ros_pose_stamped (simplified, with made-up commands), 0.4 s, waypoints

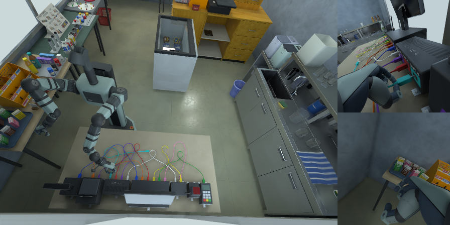R 459 -305 135, 42 0 -91, 0 -100 0, 22, tips 14 15 91, 13 63 92, 5 36 62, -8 34 56. L 630 272 35, 48 14 -87, 27 -96 0, 0, tips 15 -30 90, 16 -45 92, 5 -37 53, -9 -36 47. Base. Camera 848 599 1336, -56 2 -83, -14 98 12
right_pose: {position: {x: 0.4591, y: -0.3046, z: 0.1348}, orientation: {x: 0.977, y: 0.001, z: 0.213, w: 0.001}}
right_gripper: {position: 0.0216}
right_thumb: {thumb_x: 0.0138, thumb_y: 0.0155, thumb_z: 0.0905}
right_index: {index_x: 0.0135, index_y: 0.0630, index_z: 0.0916}
right_middle: {middle_x: 0.0054, middle_y: 0.0364, middle_z: 0.0621}
right_ring: {ring_x: -0.0082, ring_y: 0.0336, ring_z: 0.0557}
left_pose: {position: {x: 0.6295, y: 0.2720, z: 0.0349}, orientation: {x: -0.957, y: -0.132, z: -0.256, w: 0.035}}
left_gripper: {position: 0.0000}
left_thumb: {thumb_x: 0.0145, thumb_y: -0.0297, thumb_z: 0.0902}
left_index: {index_x: 0.0159, index_y: -0.0445, index_z: 0.0922}
left_middle: {middle_x: 0.0055, middle_y: -0.0373, middle_z: 0.0530}
left_ring: {ring_x: -0.0090, ring_y: -0.0359, ring_z: 0.0471}
base: {forward: 0.0000, left: 0.0000, turn_left: 0.000}

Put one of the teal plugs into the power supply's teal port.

right_pose: {position: {x: 0.4589, y: -0.3046, z: 0.1349}, orientation: {x: 0.977, y: 0.000, z: 0.214, w: 0.002}}
right_gripper: {position: 0.0217}
right_thumb: {thumb_x: 0.0138, thumb_y: 0.0153, thumb_z: 0.0905}
right_index: {index_x: 0.0136, index_y: 0.0625, index_z: 0.0916}
right_middle: {middle_x: 0.0054, middle_y: 0.0367, middle_z: 0.0619}
right_ring: {ring_x: -0.0082, ring_y: 0.0341, ring_z: 0.0550}
left_pose: {position: {x: 0.6377, y: 0.2711, z: 0.0349}, orientation: {x: -0.961, y: -0.094, z: -0.259, w: 0.025}}
left_thumb: {thumb_x: 0.0153, thumb_y: -0.0353, thumb_z: 0.0881}
left_index: {index_x: 0.0167, index_y: -0.0387, index_z: 0.0887}
left_middle: {middle_x: 0.0054, middle_y: -0.0374, middle_z: 0.0538}
left_ring: {ring_x: -0.0081, ring_y: -0.0345, ring_z: 0.0483}
base: {forward: 0.0000, left: 0.0004, turn_left: 0.000}
